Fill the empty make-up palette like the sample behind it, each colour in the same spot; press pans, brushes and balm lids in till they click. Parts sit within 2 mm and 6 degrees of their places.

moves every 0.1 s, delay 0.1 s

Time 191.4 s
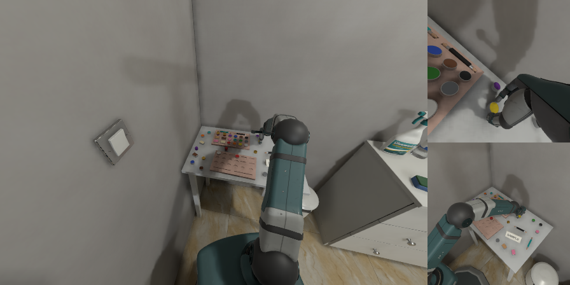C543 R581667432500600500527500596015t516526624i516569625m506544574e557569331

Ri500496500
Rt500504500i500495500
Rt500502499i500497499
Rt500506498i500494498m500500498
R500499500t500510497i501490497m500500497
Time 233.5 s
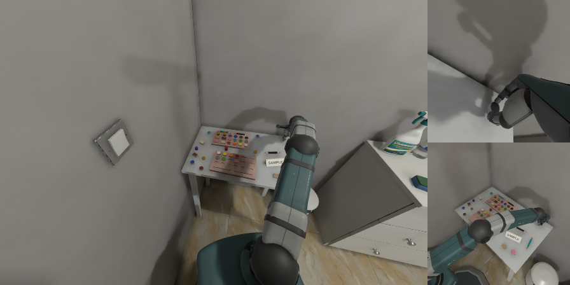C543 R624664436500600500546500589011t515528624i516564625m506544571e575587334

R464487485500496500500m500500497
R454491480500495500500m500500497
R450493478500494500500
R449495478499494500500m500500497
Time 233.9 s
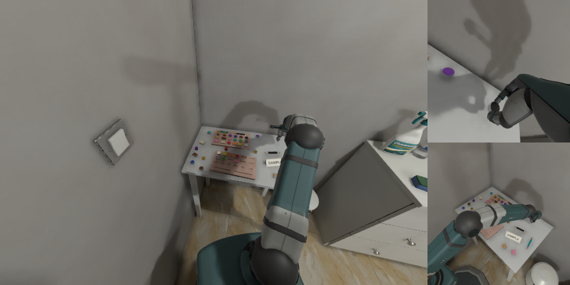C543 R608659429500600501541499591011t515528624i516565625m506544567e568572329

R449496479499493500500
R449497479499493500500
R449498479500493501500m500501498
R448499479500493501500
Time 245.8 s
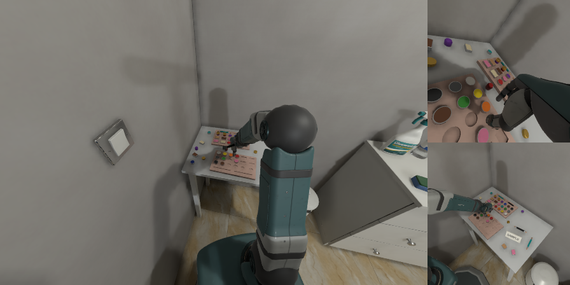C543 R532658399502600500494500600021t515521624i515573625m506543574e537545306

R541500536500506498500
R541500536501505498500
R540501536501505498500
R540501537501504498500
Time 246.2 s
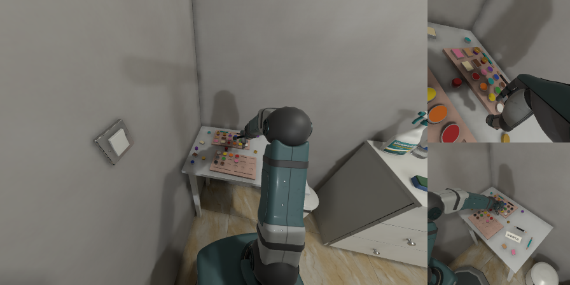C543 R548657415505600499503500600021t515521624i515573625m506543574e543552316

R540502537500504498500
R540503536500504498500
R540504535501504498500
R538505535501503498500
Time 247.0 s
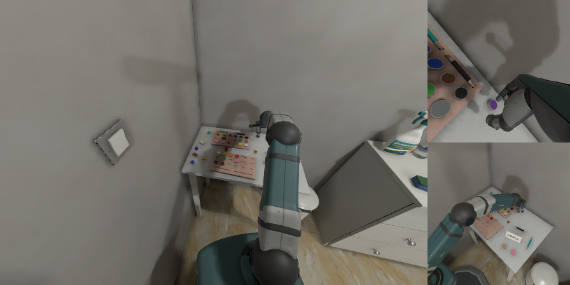C543 R579661443508600499512500599021t515521624i515573625m506543574e555575335

hold
hold
R500500500
R500500500500500500500
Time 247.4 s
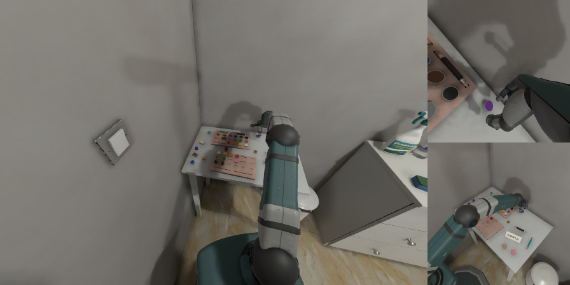C543 R581662445509600499513500599021t515521624i515573625m506543574e556578337

R500501501
R499505504
R497509507500499500500
R498511506
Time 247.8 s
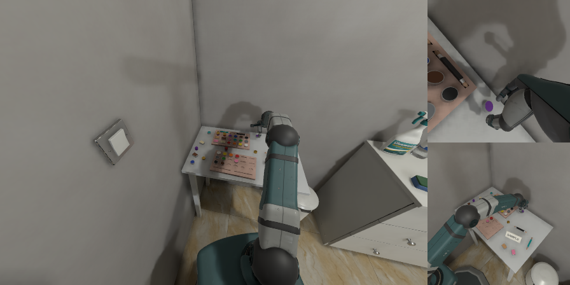C543 R581663446509600499513500599021t515521624i515573625m506543574e557579337

R499511502t500505500i500496500
R500509500
R500506500
R500503500t500504500i500496500
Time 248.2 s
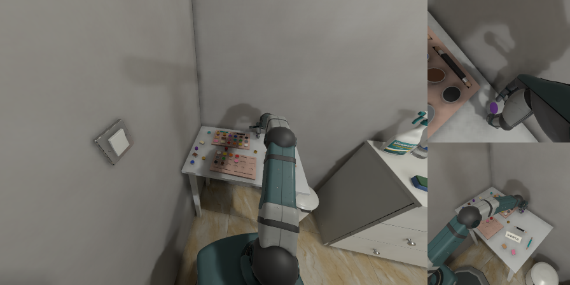C543 R580667448509600499512500599017t515525624i515570625m506543574e557583339

Ri500496500
Rt500503500
Rt500503500i500496500
Rt500501500i500499500
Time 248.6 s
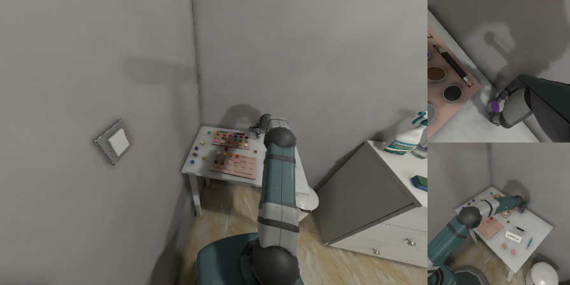C543 R580668448509600499512500599011t515528624i515566625m506543574e557583339

Rt501504499i501495499m500500499
R500499500t501508498i501491498m500500497
R500492500t501509497i501491497
R499485498t501510497i501490497m500500497
R493482490500499500500m500500497
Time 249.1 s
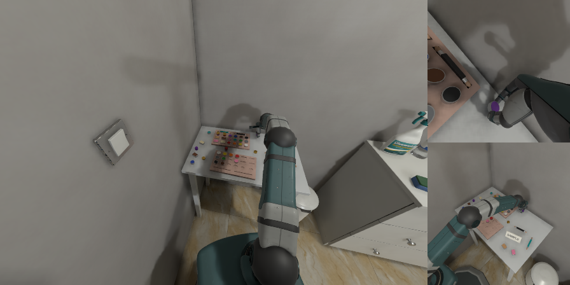C543 R580666448509600499512500599010t515529624i515565625m506543571e556582339

R486484480m500500497
R478487468500498500500m500500497
R471490459500497500500
R468493455499496500500t500510498m500500497
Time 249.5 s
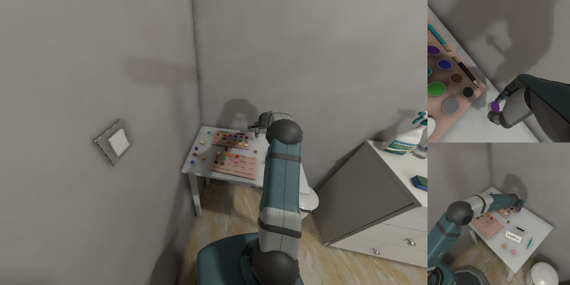C543 R573660437509600500510499600010t515529624i515565625m507543568e554570332

R468496454499496500500
R468498454499496500500m500500497
R468498454499496500500
R467499454499495500500
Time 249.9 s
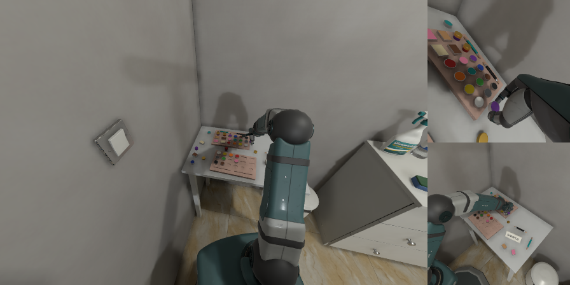C543 R560658418509600501504499600010t515529624i515565625m507543565e548555320

R467501455499495500500m500501499
R467502455499495500500
R468503455499494500500
R467504454499494500500
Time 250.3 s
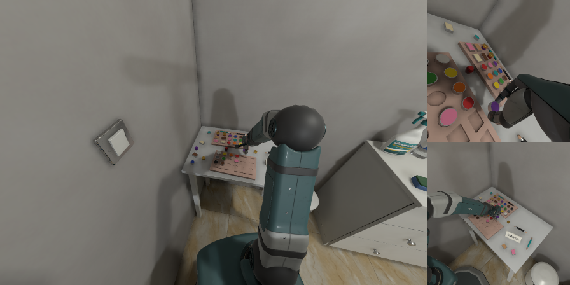C543 R547658398509600501496499600010t515529624i515565625m507544563e542546307

R468505456499494500500
R473506464499494500500
R479506473499495500500
R486506483
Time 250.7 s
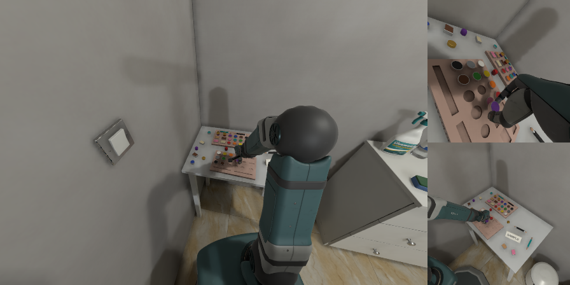C543 R535660381509600502487499599010t515529624i515565625m507544563e539540297

R491505489500498501500
R495503495
hold
R499500500499500500500
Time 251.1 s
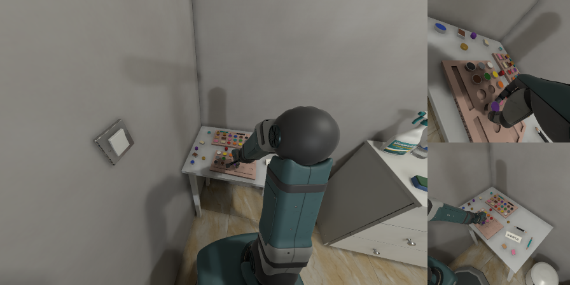C543 R532662377509600502485499599010t515529624i515565625m507544563e537539295

hold
hold
R500504500
R500507501
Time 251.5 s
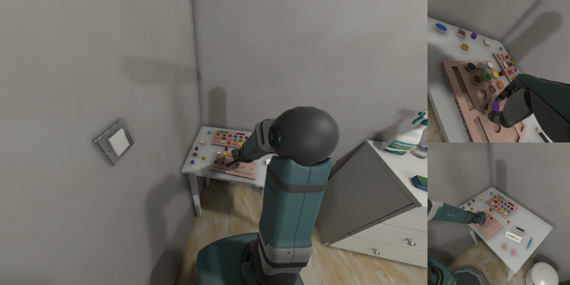C543 R532662377509600501485500599010t515529624i515565625m507544563e537539295

R500507501
R500504500
R500503500
R500503500
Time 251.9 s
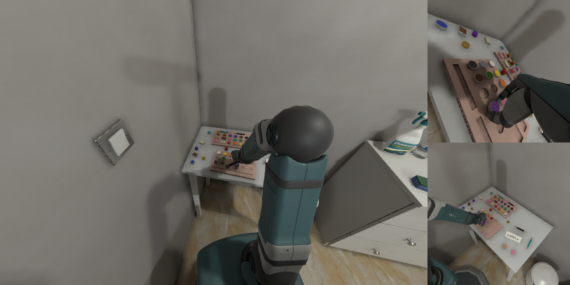C543 R532665377509600501485500599010t515529624i515565625m507544563e537540297

hold
R500501499t501508498i501493498
Rt500502500i500498500
Rt500499500i500501500
Rt500497500i500502500
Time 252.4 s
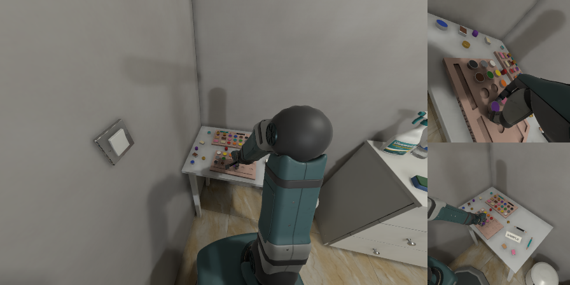C543 R532665377509600501485500599011t515529624i515565625m507544563e537541298

Ri500502500
hold
R501499500
R501494498
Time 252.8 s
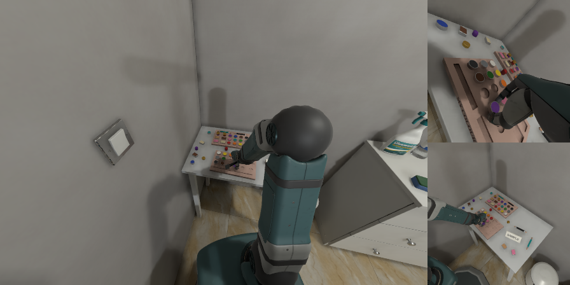C543 R532665377509600501485500599014t514527624i515567625m507544563e537541298

R501489497t500498500m500500502
R500491498m500499506
Ri500501500m500500506
Rt501499500m500500504
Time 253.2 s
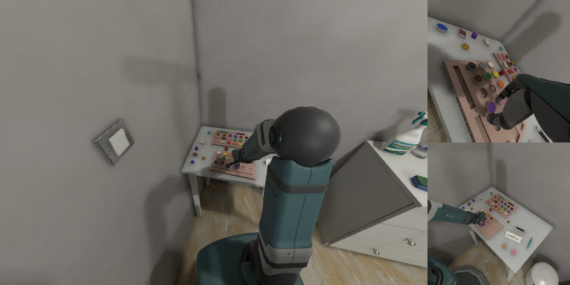C543 R532662376509600501485500599015t514525624i515568625m507543567e537539294

Rm500500502
R502499499500501500500t501496500i500504500m500500502
R512496497500505501500
R523492495500509502500m500500502
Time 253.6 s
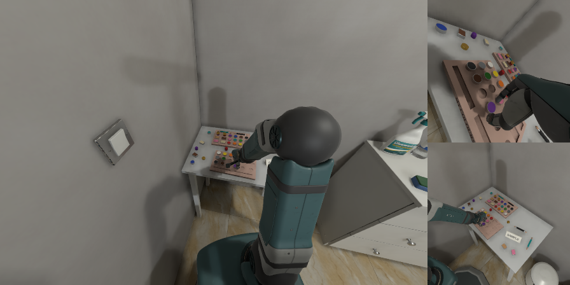C543 R533662376509600501486500599019t515523624i515571625m507544570e537539294

R536492492500513503500m499500504
R545494490500516503500
R550496488500518503500
R552497488500519503500m500500501
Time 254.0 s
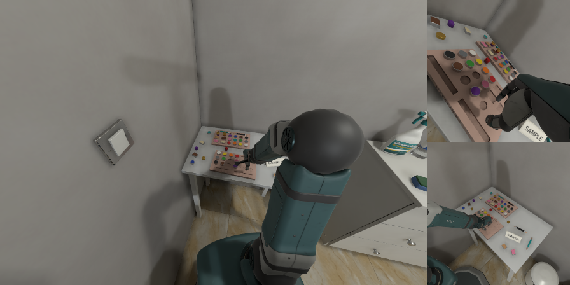C543 R548659373504600500506500600022t515521624i515573625m506543574e541538289

R552499488501519503500
R553500487501519503500
R553501487501519503500
R553501487501519503500
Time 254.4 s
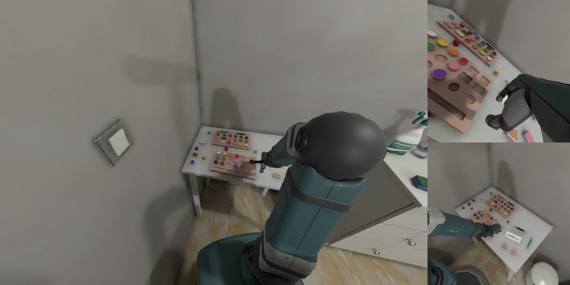C543 R569658368498600501534500594022t515521624i515573625m506543574e545537287

R553502487501519503500
R553503486502518503500
R553504486502518502500
R552505486502517502500
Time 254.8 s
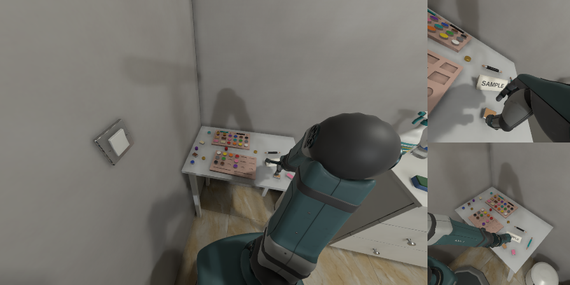C543 R589659363494600504558500582022t515521624i515573625m506543574e551538287

R543506488502514502500
R533506491502511501500
R523505493501507500500
R515505495500504500500
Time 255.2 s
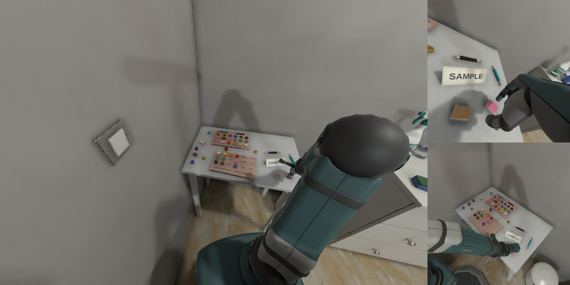C543 R605661359492599508572500569022t515521624i515573625m506543574e557540289

hold
R503501499
R501500499
hold
R500501501501501500500
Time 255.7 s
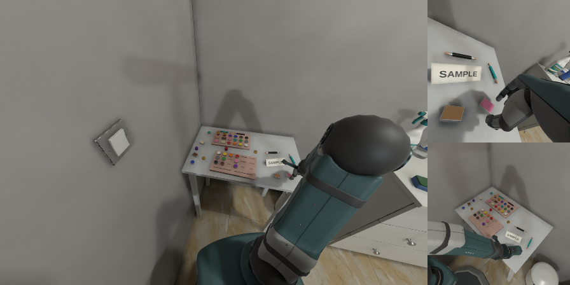C543 R608662358492599508574500567022t515521624i515573625m506543574e559541290

R498504506503504502500
R497507510505506504500
R498510508503505503500
R499510503t500504500i500496500
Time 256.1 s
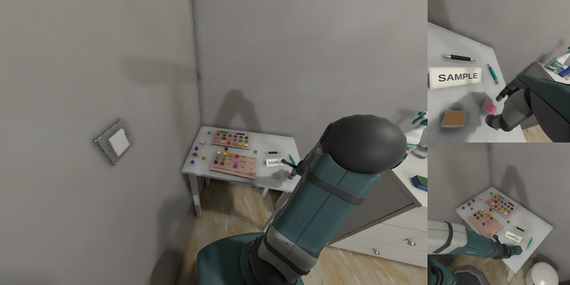C543 R607664361490599513577500564022t515521624i515573625m506543574e560541292

R499509501
R499506500500500500500i500496500
Rt500503500i500496500
Rt500503500i500496500
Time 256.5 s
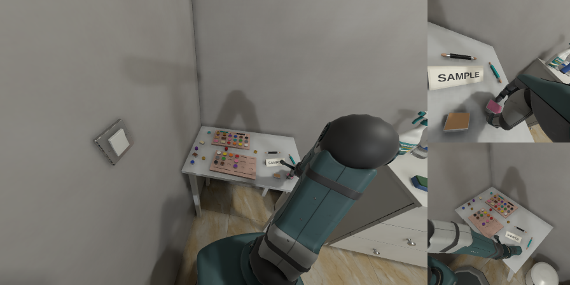C543 R606668361489598514578500563017t515524624i515570625m506543574e562543295

R500500500i500496500
Rt500503500i500496500
Rt500503500i500496500
Ri500495500
Rt500501500i500498500
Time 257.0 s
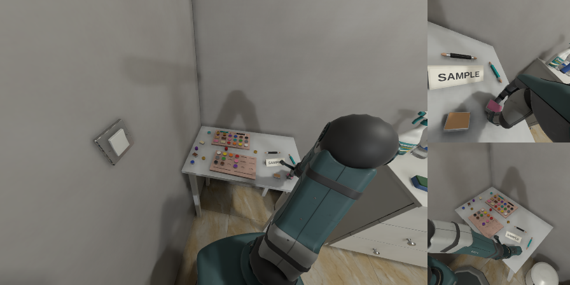C543 R606668361489598514578500563011t516528624i515565626m506543574e562543295

Rt500505499i501495498m500500498
Rt500509498i501491497m500500497
Rt500510497m500500497
Rt501511497i501491497m500500497
Rm500500497
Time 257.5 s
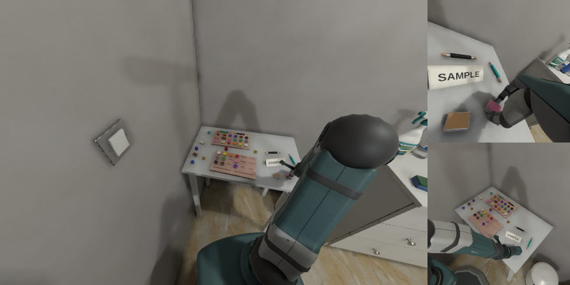C543 R606668361489598514578500563010t515528624i515563625m506544572e562543295

Rm500500497
Rm500500497
R500500500500499499500
R500501501497495497500m500500497
R499502501495490495500
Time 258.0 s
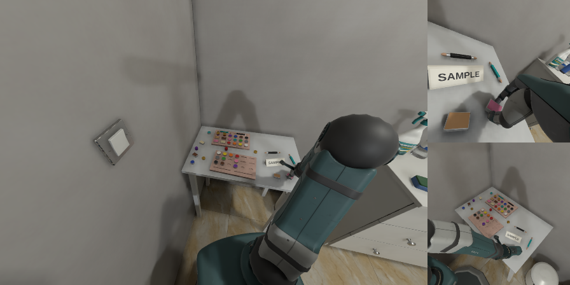C543 R607668361489598514578500563009t515529624i515563625m506544568e562543295

R499501502494488494500m500500497
R499501501494489495500t500506499i501493499
R499501501496494497500t499502500i500498500m500500501
R500500500499498499500t499498500i500501500
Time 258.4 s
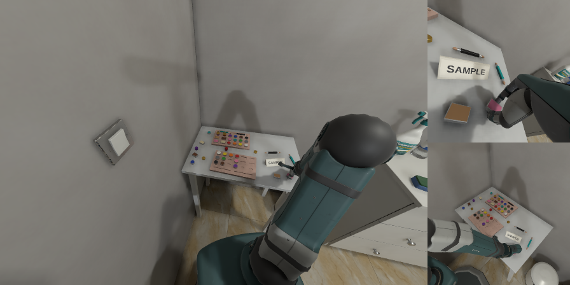C543 R607668362495600505567500574009t516529624i515564625m506544565e562543296

R500500500t499498500i500502500
R500499500
Rt499502500i500498500m500500508
Rt500506499i501494499m500500507
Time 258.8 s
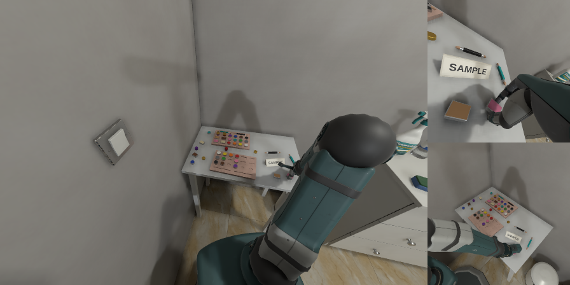C543 R606668362496600504566500575012t516527624i515566625m506544566e562543295

Rt500510498i501490498m500500502
Rt500510497i501490497m500500497
R500498500i501490497
R500492500t501510498m500500497
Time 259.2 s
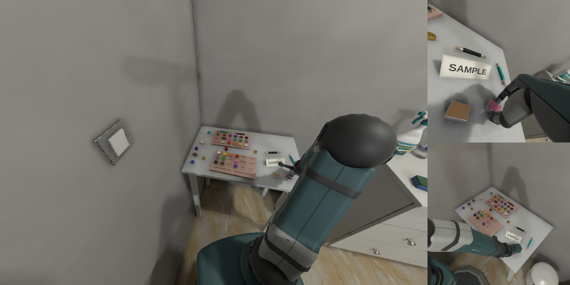C543 R606668362496600504566500575009t515529624i515564625m506543570e562543295

R498485501500499500500m500500497
R492479505500498500500m500500497
R483478510500495500500
R471481518500492500500m500500497
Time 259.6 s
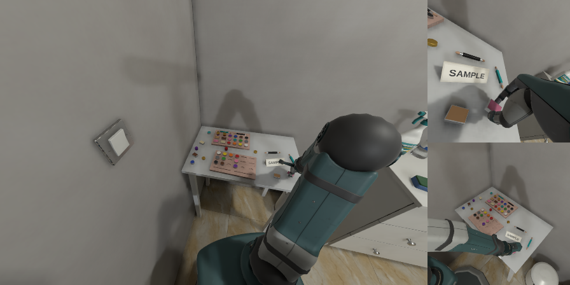C543 R605662362496600504565500576009t515529624i515563625m507543567e559541292

R461486524500489500500
R456492527500488500500
R454495528500487500500m500501499
R453499529500487501500
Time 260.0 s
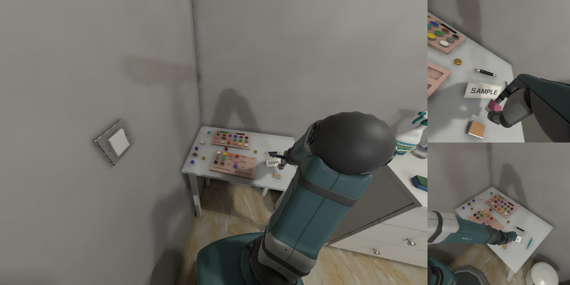C543 R591656371496600503553500585009t515529624i515563625m507543564e553539290

R452502529500488501500
R452506529500488501500
R455509527501489500500
R462511522501491500500
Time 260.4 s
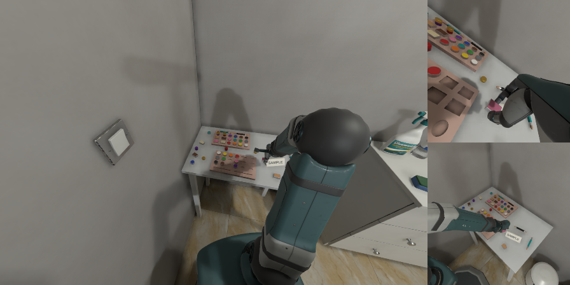C543 R572656383495600501537501593009t515529624i515563625m507544563e549540296

R472511516500494501500
R482510510500496501500
R488507507
R494504503
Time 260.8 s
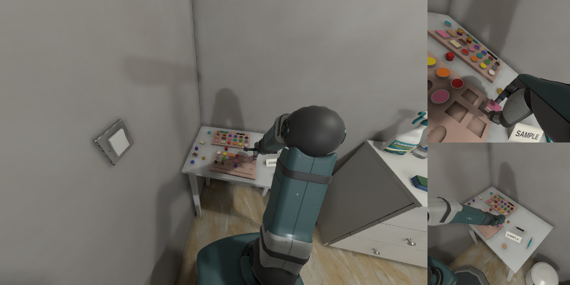C543 R560661390495600501527500596009t515529624i515563625m507544563e546543302

hold
hold
R500503500500499500500
R500506500
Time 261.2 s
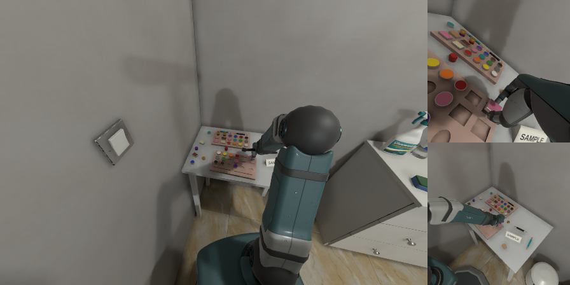C543 R559662391495600501527500596009t515529624i515563625m507544563e546544304

R500506500
R500505499500500500500
R500504499
R500503500
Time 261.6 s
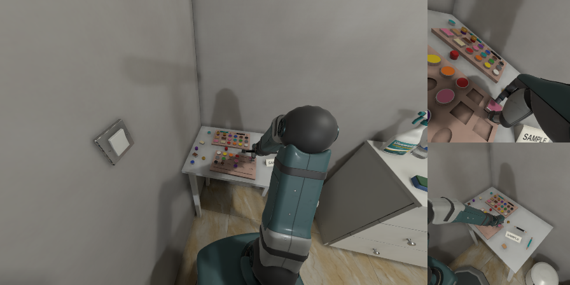C543 R559664390495600501526500597009t515529624i515563625m507544563e546545305

hold
Rt501508498i501493498
R500500500t500503499i500498499
Rt500499500i500501500
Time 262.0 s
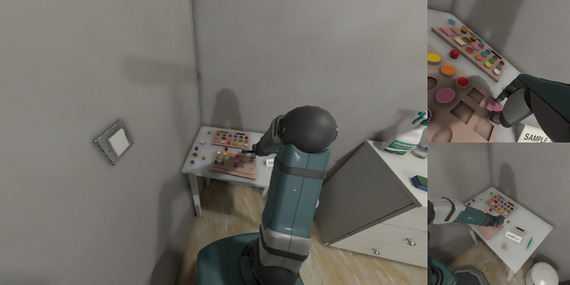C543 R559665391495600501526500597010t515529624i515564625m507544563e547545306

Rt500497500i500503500
Rt500496500i500503500
hold
Rm500500502
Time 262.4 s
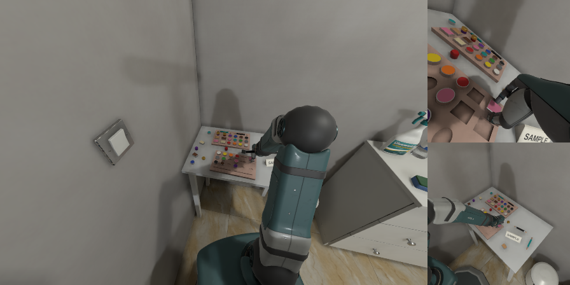C543 R559665391495600501526500597015t515526624i515567625m507544563e547545306

Ri500501500m500499506
R500499500t500496500i500505500m500498507
R500494500m500498505
R500490500t500497500m500499503
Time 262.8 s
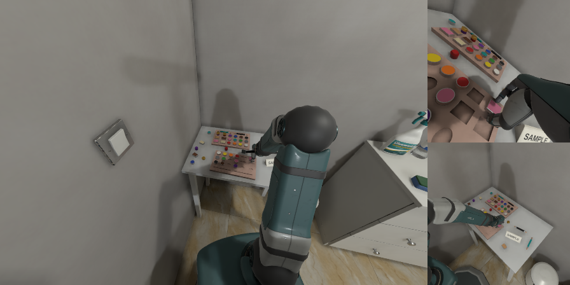C543 R559665390495600501526500597018t515523624i515570625m507543569e547545306

R500492500m500501504
R500497500
hold
hold
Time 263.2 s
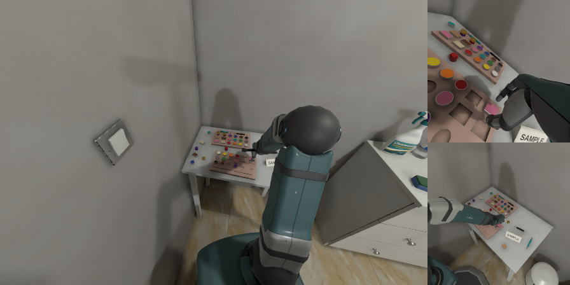C543 R559662391495600501526500597021t515521624i515572625m507543573e546544304

R507495492500500499500
R516492484499500497500
R524492475499501496500
R529495470499501495500
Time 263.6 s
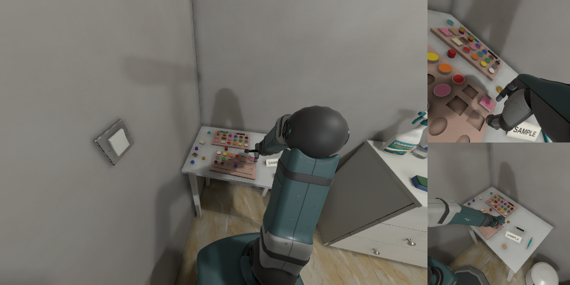C543 R563660386498600501526500597021t515521624i515572625m507543574e547542301

R532498467499502495500
R533500466498503495500
R534502466498503495500
R533503467498503495500
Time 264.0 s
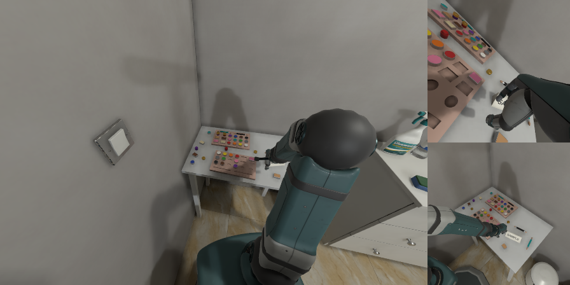C543 R576659372505600499529500596021t515521624i515572625m507543574e548539292

R528505472498503495500
R522505479498502496500
R515505486
R510504491499501498500
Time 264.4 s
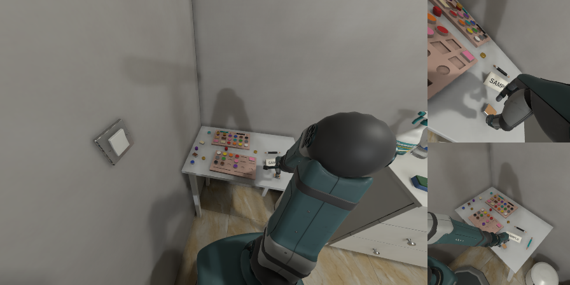C543 R586661362510599497533500595021t515521624i515572625m507543574e551538288

R505502495
hold
R501500499
hold
hold
